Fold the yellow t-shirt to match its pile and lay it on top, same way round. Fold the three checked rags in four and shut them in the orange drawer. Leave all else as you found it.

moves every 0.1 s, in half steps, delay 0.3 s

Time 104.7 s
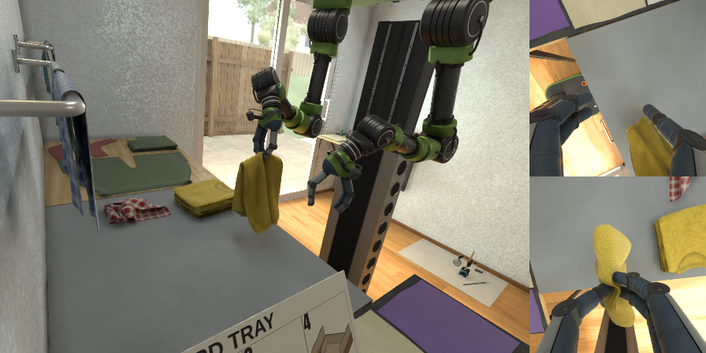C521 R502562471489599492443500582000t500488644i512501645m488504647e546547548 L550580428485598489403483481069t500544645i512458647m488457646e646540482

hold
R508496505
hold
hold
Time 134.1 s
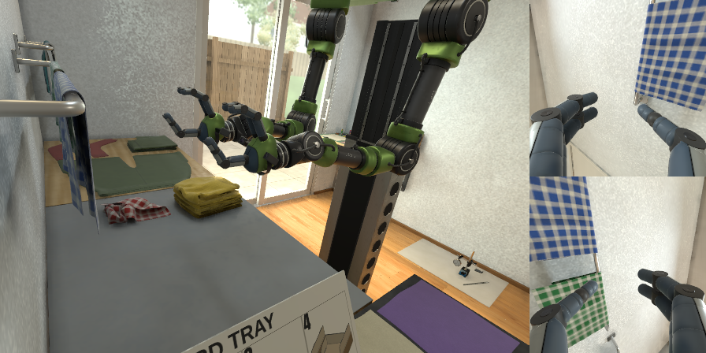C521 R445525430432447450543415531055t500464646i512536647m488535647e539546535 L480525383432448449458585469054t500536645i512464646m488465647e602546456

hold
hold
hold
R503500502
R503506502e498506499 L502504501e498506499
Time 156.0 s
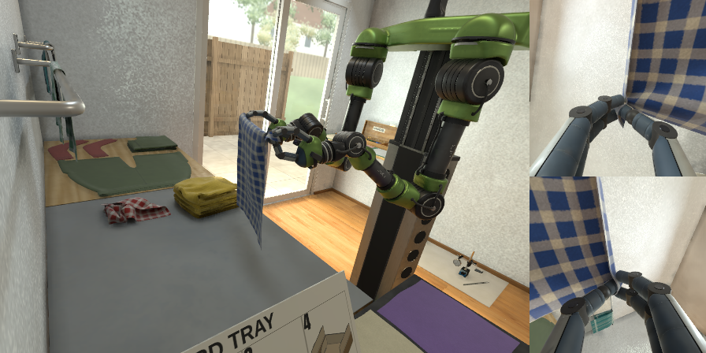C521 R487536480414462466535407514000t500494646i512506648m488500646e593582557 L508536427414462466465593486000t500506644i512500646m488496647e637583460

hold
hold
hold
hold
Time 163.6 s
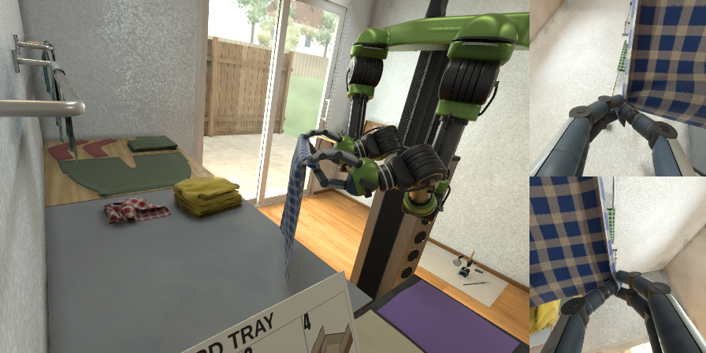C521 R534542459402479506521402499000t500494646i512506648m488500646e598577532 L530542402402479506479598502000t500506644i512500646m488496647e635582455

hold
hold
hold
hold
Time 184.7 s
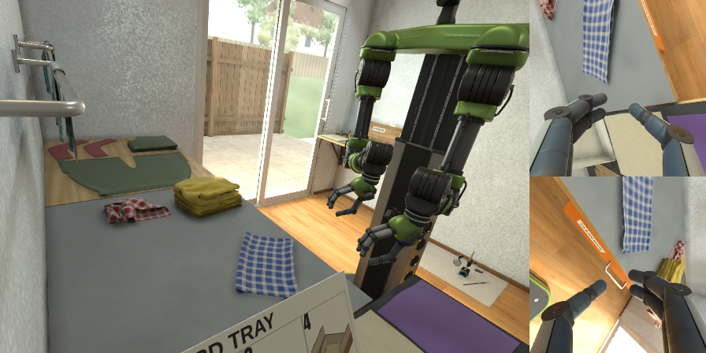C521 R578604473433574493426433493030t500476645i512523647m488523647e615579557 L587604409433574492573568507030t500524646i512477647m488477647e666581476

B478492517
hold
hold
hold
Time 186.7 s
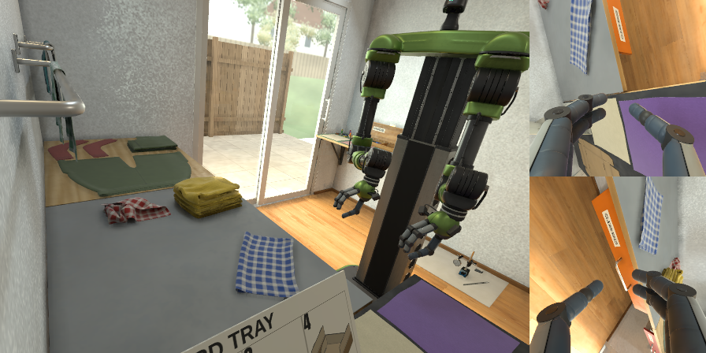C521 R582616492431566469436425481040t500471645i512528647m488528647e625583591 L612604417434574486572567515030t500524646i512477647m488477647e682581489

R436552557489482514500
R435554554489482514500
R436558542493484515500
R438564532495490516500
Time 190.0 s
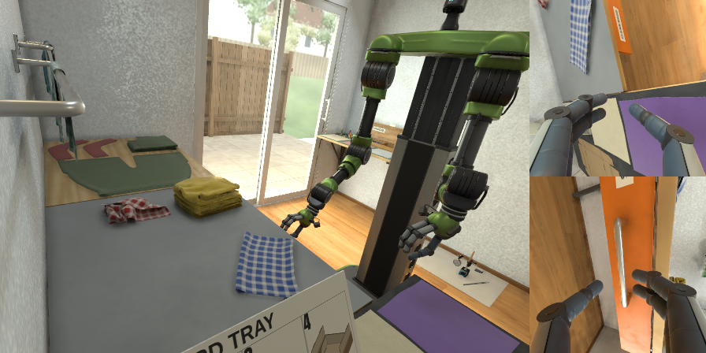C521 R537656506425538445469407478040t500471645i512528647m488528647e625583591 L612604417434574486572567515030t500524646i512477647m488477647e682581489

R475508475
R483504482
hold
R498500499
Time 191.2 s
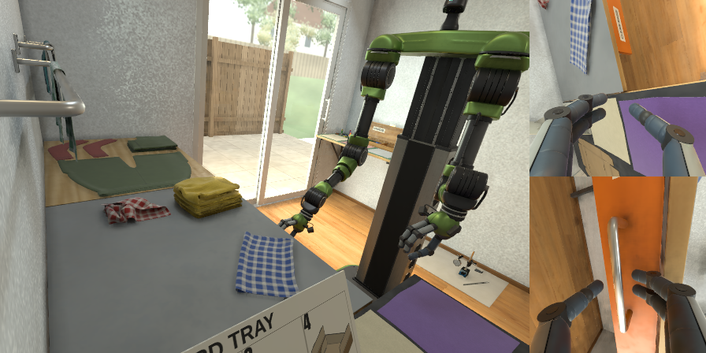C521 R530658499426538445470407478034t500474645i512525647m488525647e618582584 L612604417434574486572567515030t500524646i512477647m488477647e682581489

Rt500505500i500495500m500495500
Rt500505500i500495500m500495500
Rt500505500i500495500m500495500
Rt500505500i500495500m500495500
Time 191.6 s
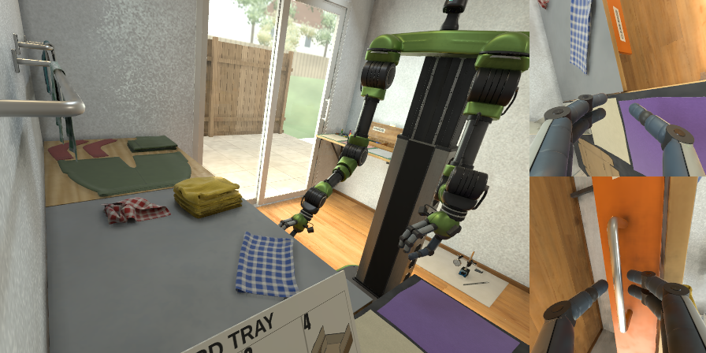C521 R530658499426538445470407478023t500480645i512520647m488519647e618582584 L612604417434574486572567515030t500524646i512477647m488477647e682581489

Rt500505500i500495500m500494500
Rt500505500i500495500m500494500
Rt500505500i500495500m500494500
Rt500505500i500494500m500499500
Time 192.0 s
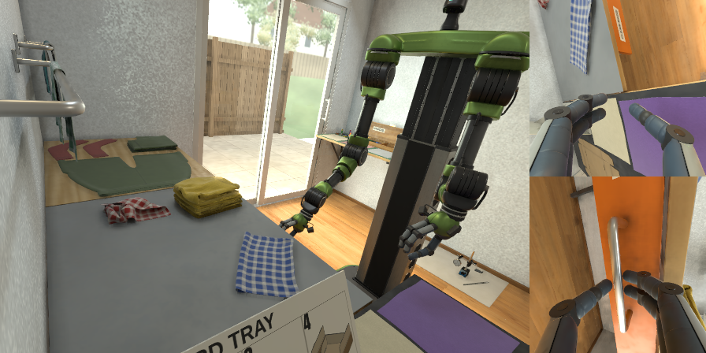C521 R530658499426538445470407478012t500485645i512514647m488514647e618582584 L612604417434574486572567515030t500524646i512477647m488477647e682581489

Rt500501499i500499499m500498499
Rt500511494i500490495m500489495
Rt500522487i500482490m500480490
Rt500529481i500476487m500474486
Rt500527483m500477488
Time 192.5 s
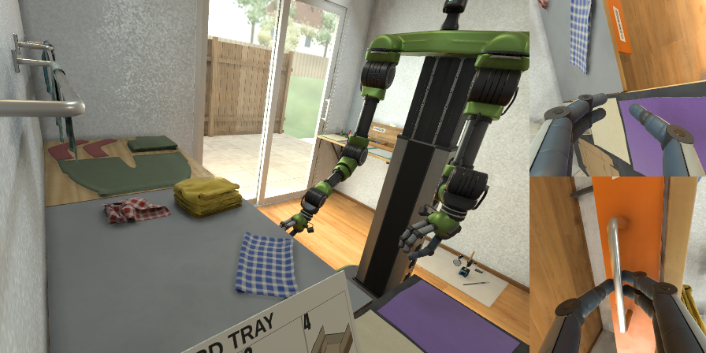C521 R530658499426538445470407478006t500489646i512511647m488512647e618582583 L612604417434574486572567515030t500524646i512477647m488477647e682581489

R503492502499500502500t500522486i500484492
Rt500520488
hold
Rt500521487
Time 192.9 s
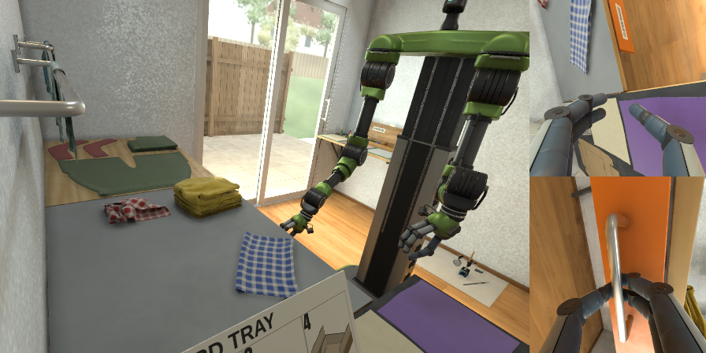C521 R530659499426538445469408477000t500497641i512501642m488500642e618582583 L612604417434574486572567515030t500524646i512477647m488477647e682582489

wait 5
R502492501
hold
hold
Rt500522486
R505492503m500486492
R508492505
R512492507
R516492512
R521494516
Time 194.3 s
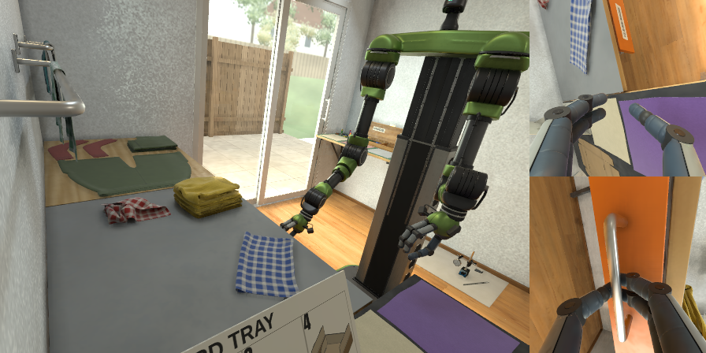C521 R530659499426537445470407478000t500496642i512500642m488500642e619582584 L612604417434574486572567515030t500524646i512477647m488477647e682581489

R526494519499500502500
R529494521
R534494524
R539494529
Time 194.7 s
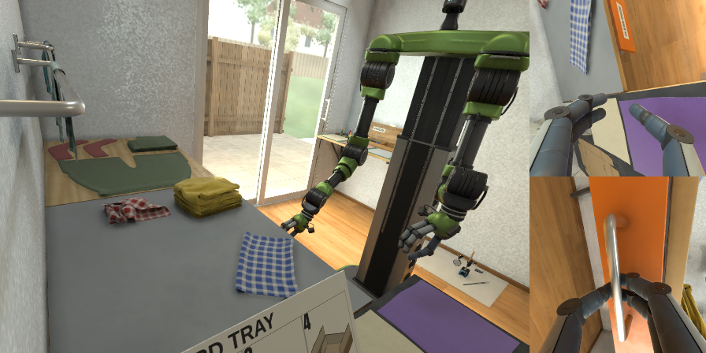C521 R532659501426537445470407478000t500496642i512500642m488500643e620582586 L612604417434574486572567515030t500524646i512477647m488477647e682581489

R542494531
R544496532 L503498502
R544496532
R544496532
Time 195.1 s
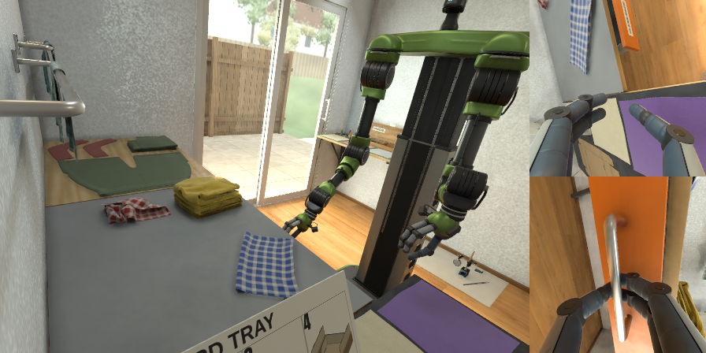C521 R537659504425536444471407478000t500496642i512500642m488500643e625583591 L612604417434574486573567515030t500524646i512477647m488477647e682581489

R545496533
R545496533
R545496533
R545496533
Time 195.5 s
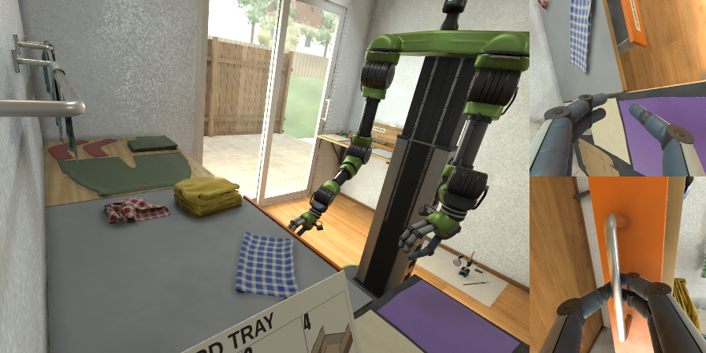C521 R543659509425536444471407479000t500496642i512500642m488500643e629582596 L612604417434574486572567515030t500524646i512477647m488477647e682581490

R545496533
R545496533i500486492
R544496532
R544496532t500523486
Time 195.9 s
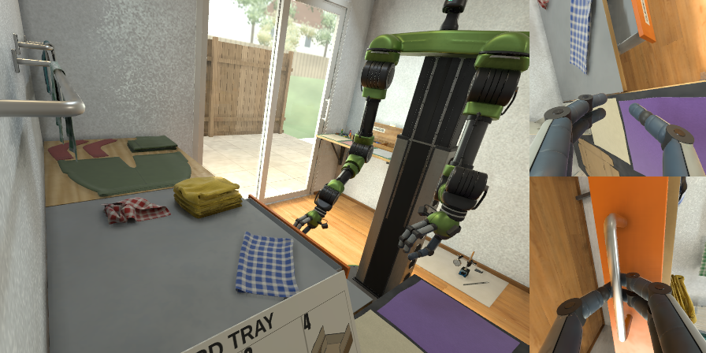C521 R550659514425536444471407479000t500496642i512500642m488500643e634582602 L612604417434574486572567515030t500524646i512477647m488477647e682581489

R545496533
R545496533
R544496535t500523485
R545496533m500485491
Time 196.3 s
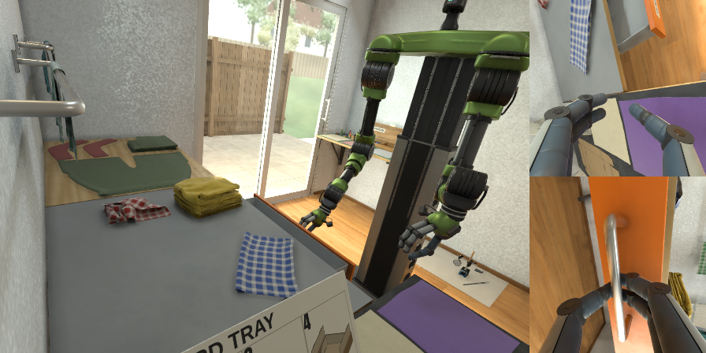C521 R556659518425536444471407479000t500496642i512500642m488500643e637580608 L612604417434574486572567515030t500524646i512477647m488477647e682581489

R545498533
R545498533
R544498532
R540498530
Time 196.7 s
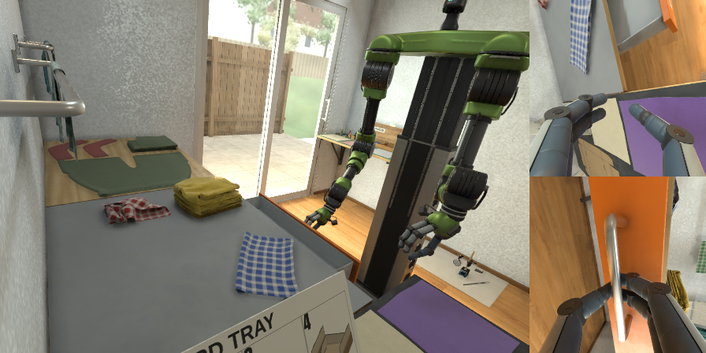C521 R563659523425536444471407479000t500496642i512500643m488500643e639579614 L612604417434574486572567515030t500524646i512477647m488477647e682581489

R532498525
hold
hold
hold
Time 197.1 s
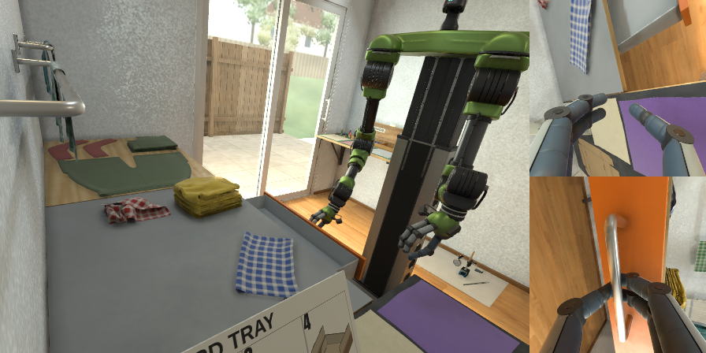C521 R569659528425536444471407479000t500496642i512500643m488500643e640577620 L612604417434574486572567515030t500524646i512477647m488477647e682581489

hold
R507496507
R512496510
R516496512
R518498513
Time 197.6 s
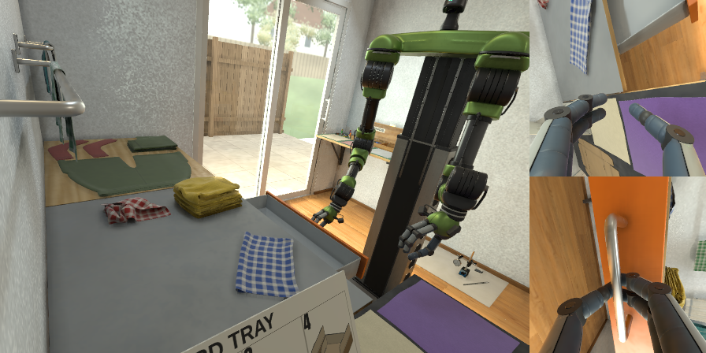C521 R570659529425536444471407479000t500496642i512500643m488500643e641576621 L612604417434574486572567515030t500524646i512477647m488477647e682581489

R518498513
R518498513
R518496513
R518496513
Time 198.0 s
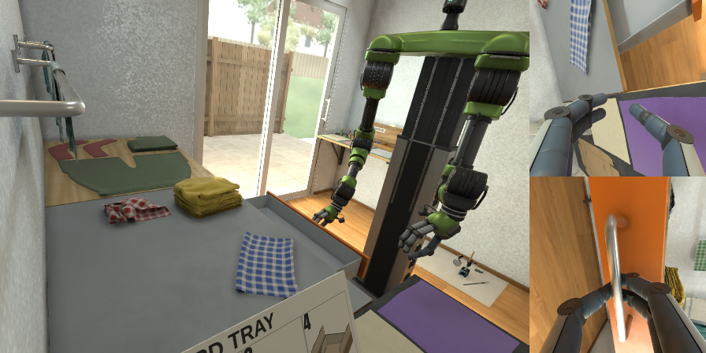C521 R572659530425536444471407479000t500496642i512500643m488500643e640576622 L612604417434574486572567515030t500524646i512477647m488477647e682581489

R518496513
R518498513
R519498514
R519496514
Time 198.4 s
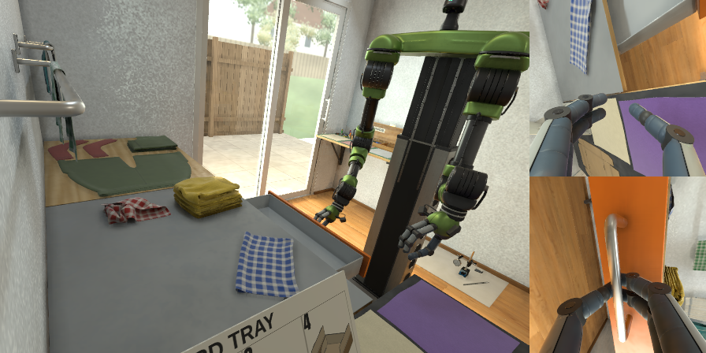C521 R574659531425536444471407479000t500496642i512500643m488500643e640575624 L612604417434574486572567515030t500524646i512477647m488477647e682581489

R519496514
R518496513
R518498513
R518498513
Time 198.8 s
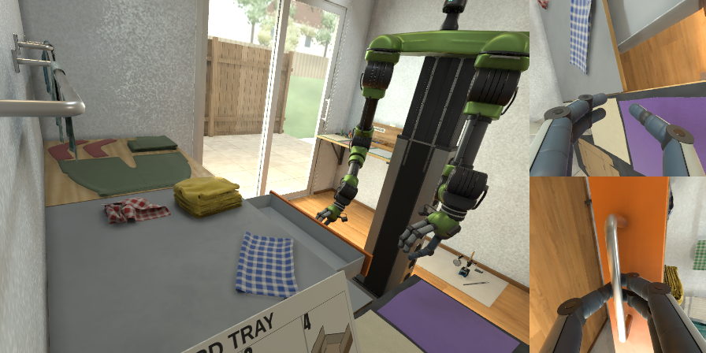C521 R576659533425536444471407479000t500496642i512500643m488500643e639574627 L612604417434574486572567515030t500524646i512477647m488477647e682581489

R518496513
R518496513
R518496513
R518498513
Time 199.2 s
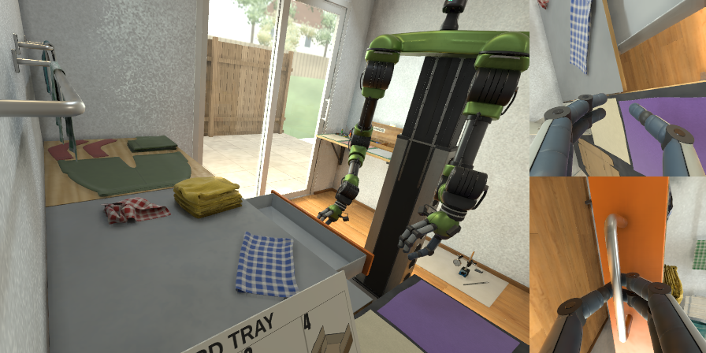C521 R578659534425536444471407479000t500496642i512500643m488500643e638574629 L612604417434574486572567515030t500524646i512477647m488477647e682581489

R518498513
R518496513
R518496513
R518496513
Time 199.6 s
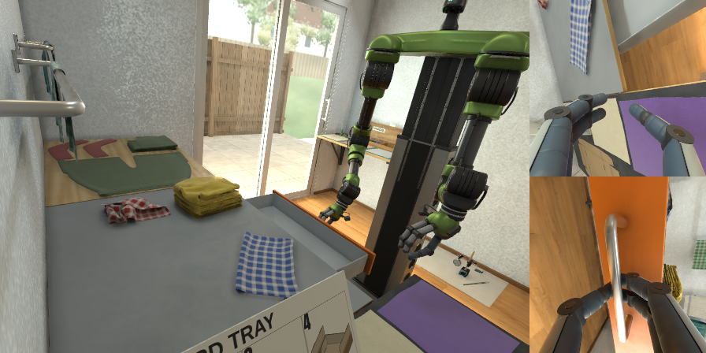C521 R580659536425536444471407479000t500496642i512500643m488500643e637573631 L612604417434574486572567515030t500524646i512477647m488477647e682581489

R518498513
R518498513
R518496513
R518496513
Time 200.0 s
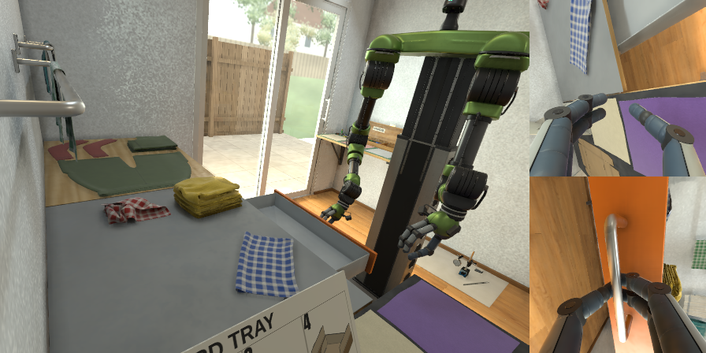C521 R582659537425536444471407479000t500496642i512500643m488500643e635572633 L612604417434574486572567515030t500524646i512477647m488477647e682581489

R516496512
R516496512
R516496512
R518498513
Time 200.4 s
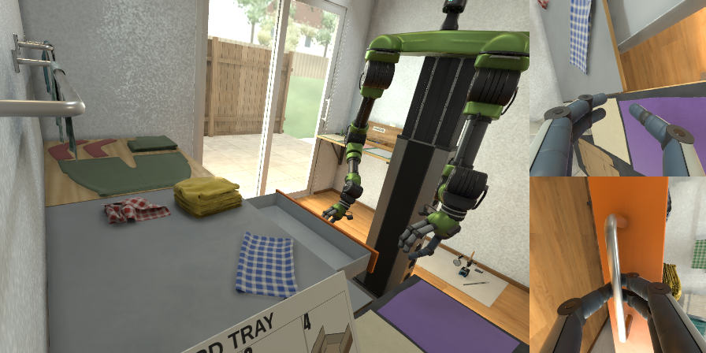C521 R584659539425536444471407479000t500496642i512500643m488500643e632572635 L612604417434574486572567515030t500524646i512477647m488477647e682581489

R516498512
hold
hold
hold
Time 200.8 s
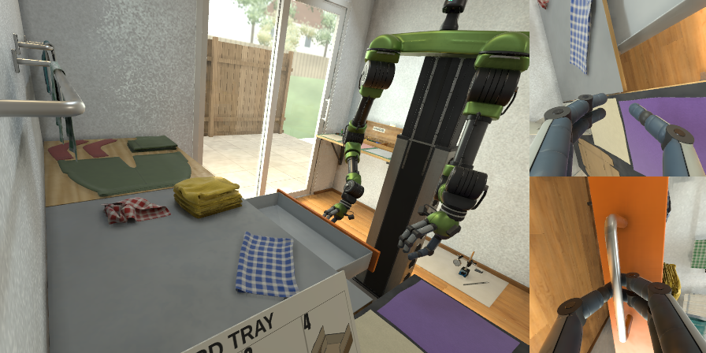C521 R586659540425536444471407479000t500497642i512500643m488500643e629571636 L612604417434574486572567515030t500524646i512477647m488477647e682581489

hold
R502498501500500500500
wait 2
R503498502t500522486
R502498501500500500500
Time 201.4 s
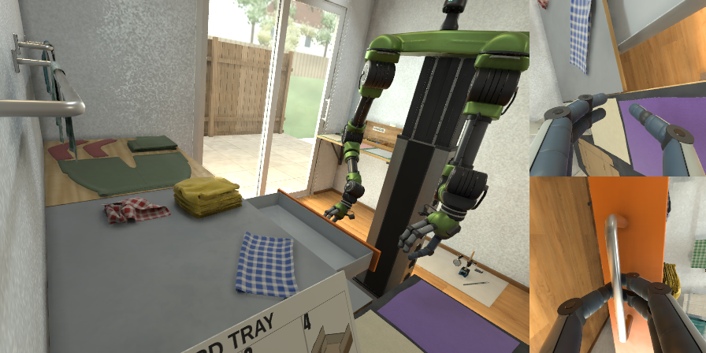C521 R586659540425536444471407479000t500497641i512500642m488500643e629571636 L612604417434574486572567515030t500524646i512477647m488477647e682581489

hold
R502498501
Rt500521486i500487492m500486492
hold
Rt500516489i500491494m500490494
Rt500501497i500505500m500504500
Rt500481503i500521504m500521504
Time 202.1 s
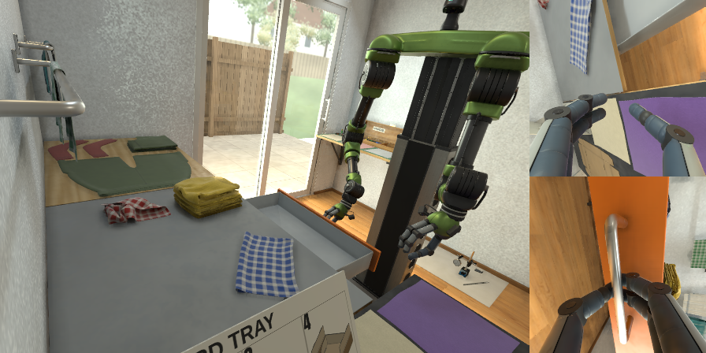C521 R586660540425536444471407479000t500497641i512500643m488500643e629571636 L612604417434574486572567515030t500524646i512477647m488477647e682581489

Rt500474504i500524504m500524504
Rt500477504i500523504m500523504
Ri500513502
Rt500496501i500505501
Rt500500501i500501500m500502500
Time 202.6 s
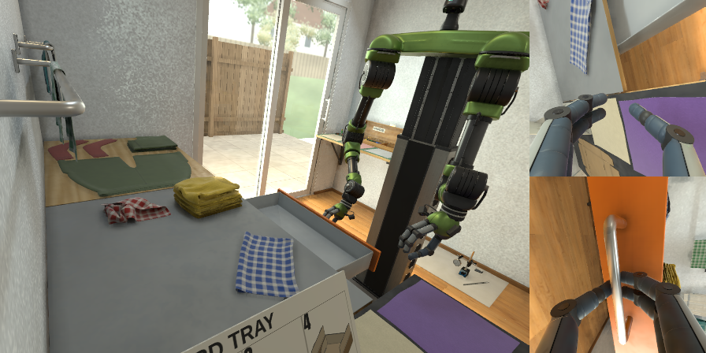C521 R586659540425536444471407479022t500479644i512518646m488518646e629571636 L612604417434574486572567515030t500524646i512477647m488477647e682581489

hold
Rt500501500m500499500
hold
hold
Rt500501500i500499500
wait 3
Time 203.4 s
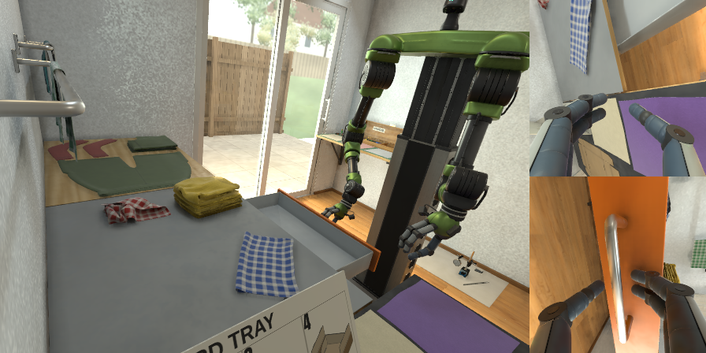C521 R586659540425536444471407479035t500474645i512525647m488526647e629571636 L612604417434574486572567515030t500524646i512477647m488477647e682581489

R512494507
R531484522502500501500
R548476537
R541456536501504491500
R526434523498508480500
R511416512496512469500
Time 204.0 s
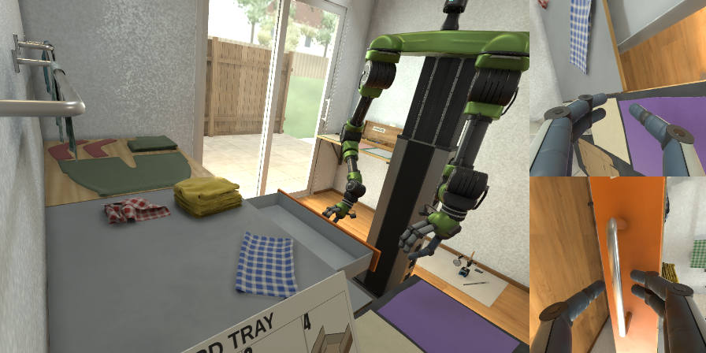C521 R590657543425536444471407478035t500474645i512525647m488526647e621569639 L612604417434574486572567515030t500524646i512477647m488477647e682581489

R507408504495514466500
R505404503495514464500
R503404499495514464500
R493418493494516465500
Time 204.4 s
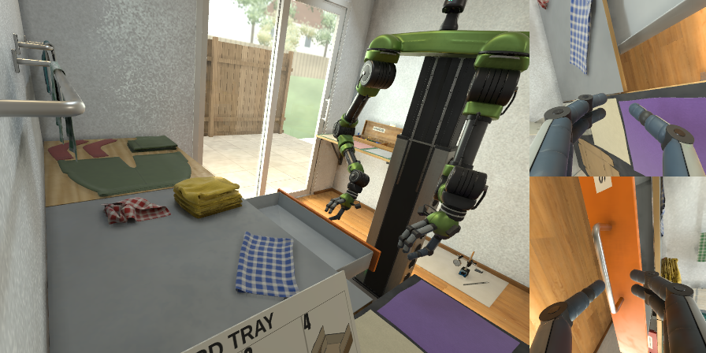C521 R593646547428547448456412481034t500474645i512525647m488526647e622563648 L612604417434574486572567515030t500524646i512477647m488477647e682581489

R477436483490520470500
R464450475488522474500
R456458472487522475500
R454460471487522475500
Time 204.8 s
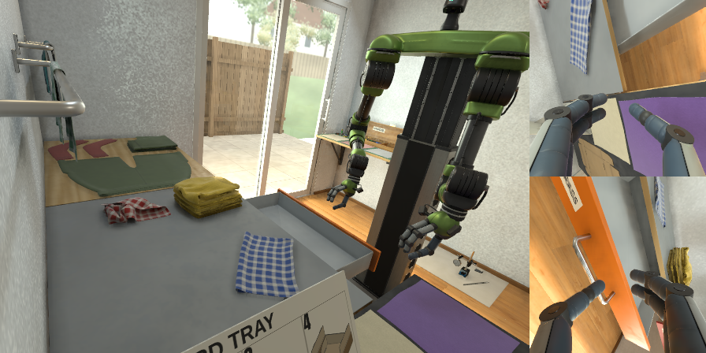C521 R593632546434559453438422489034t500474645i512525647m488526647e643561649 L612604417434574486572567515030t500524646i512477647m488477647e682581489

R455460474487524475500
R455460474488524474500
R455460474488524474500
R455460474488522474500
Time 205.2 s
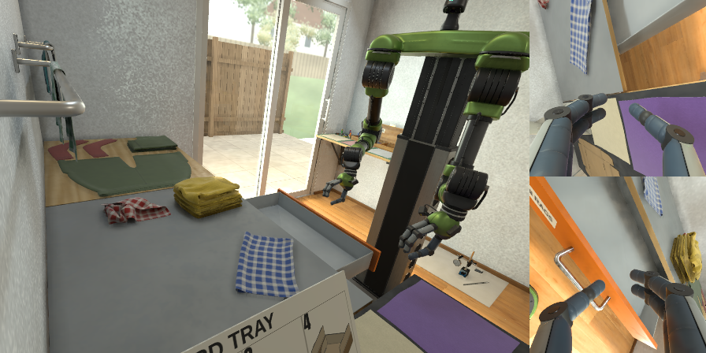C521 R585625541437565457427432504034t500474645i512525647m488526647e656565636 L612604417434574486572567515030t500524646i512477647m488477647e682581489

R455460474488522474500
R455460474487524475500
R455460474487524475500
R455460474488524474500
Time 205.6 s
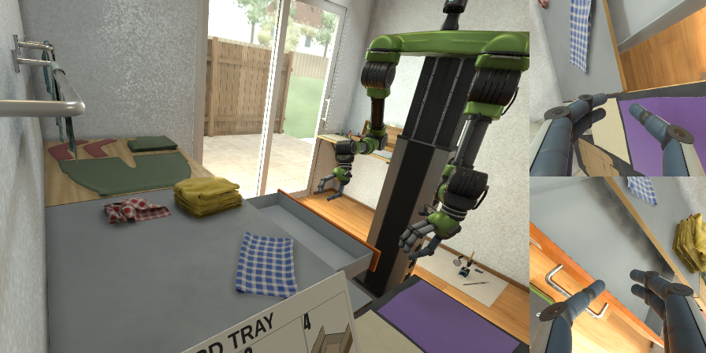C521 R578619537443572460419445519034t500474645i512525647m488526647e657571623 L612604417434574486572567515030t500524646i512477647m488477647e682581489

R455460474488524474500
R456464477490524475500
R457468478491526478500
R459472479492528479500
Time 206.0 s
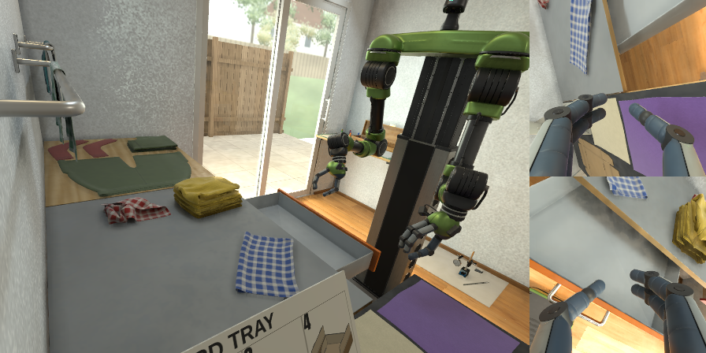C521 R570612532448577463415459534034t500474645i512525647m488526647e651577611 L612604417434574486572567515030t500524646i512477647m488477647e682581489

R459472479494530480500
R458472481494530480500
R458472481494530480500
R458472481494530480500
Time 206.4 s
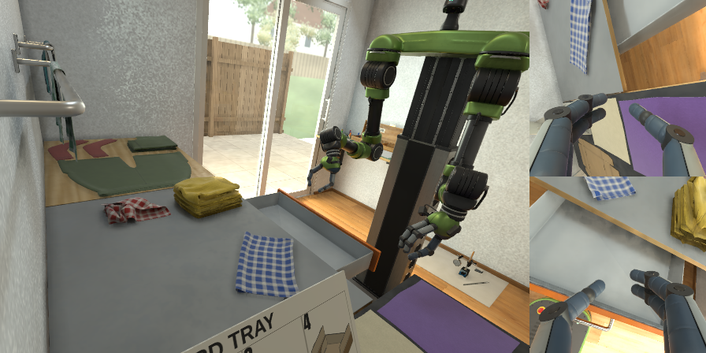C521 R563608528453582467417472549034t500474645i512525647m488526647e642580603 L612604417434574486572567515030t500524646i512477647m488477647e682581489

R459472479494530480500
R457472478494530480500
R458474481494530480500
R458472481494528480500
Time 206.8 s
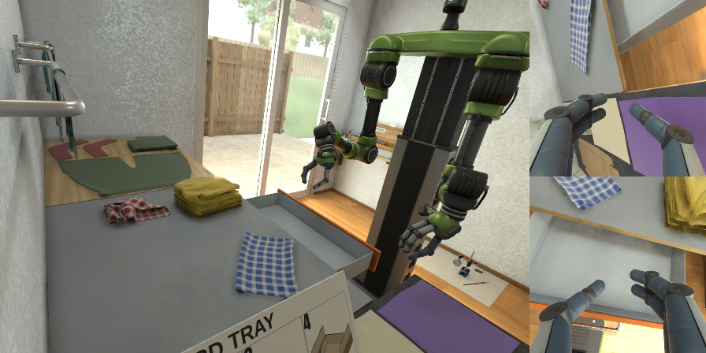C521 R556603525458586472425484564034t500474645i512525647m488526647e633582597 L612604417434574486572567515030t500524646i512477647m488477647e682581489

R458472481494528480500
R456472480494528480500
R458474481494530480500
R467478484495524485500
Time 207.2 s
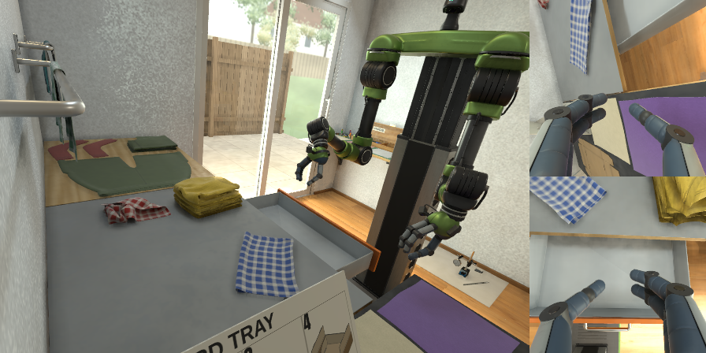C521 R549599521464590476435495576034t500474645i512525647m488526647e624583590 L612604417434574486572567515030t500524646i512477647m488477647e682581489

hold
hold
hold
hold
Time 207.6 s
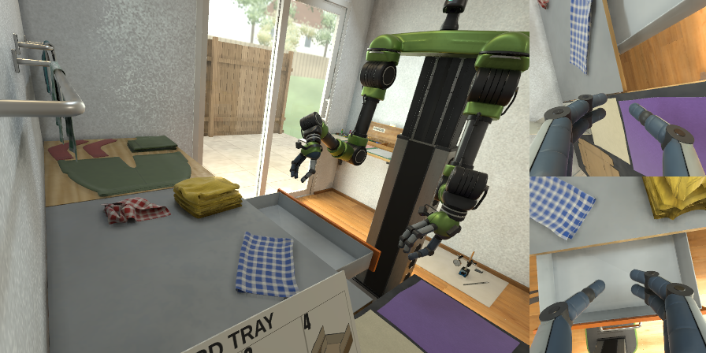C521 R543595518470593478446503584034t500474645i512525647m488526647e616582586 L612604417434574486572567515030t500524646i512477647m488477647e682581489

hold
R499504497501502498500t500505500i500495500m500494499 L488498497498488503500t500498500i500501500m500501500
R499508494500504496500 L475496491499474506500t500493498i500505499m500505499
R496512491501504494500t500502499i500497499m500497499 L465496488497464508500t500497500i500504500m500503500
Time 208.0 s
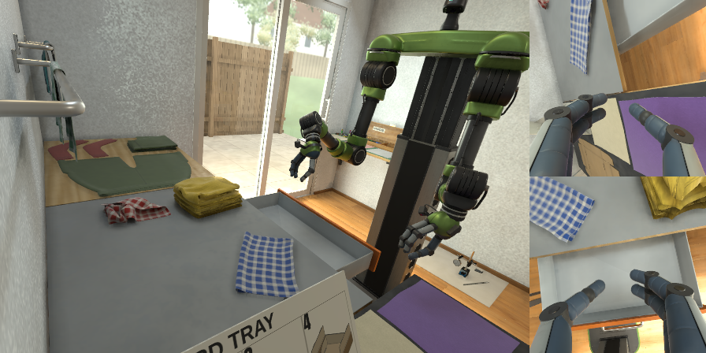C521 R543595518470593478447503585034t500474645i512525647m488526647e616582586 L612604417434574486572567515030t500524646i512477647m488477647e682581489

R496512491501506494500t500510497i500492498m500491498 L464496487499460509500t500493498i500506499m500506499
R496512491501506494500t500503499i500497499m500498499 L465496488498460511500t500487495i500511496m500511496
R497512489501506494500t500508498i500493499m500494499 L467496489500460512500t500498500i500502500m500502500
R499512490501504494500t500496502i500502501m500503501 L468496491500462512500t500504502i500497501m500498501
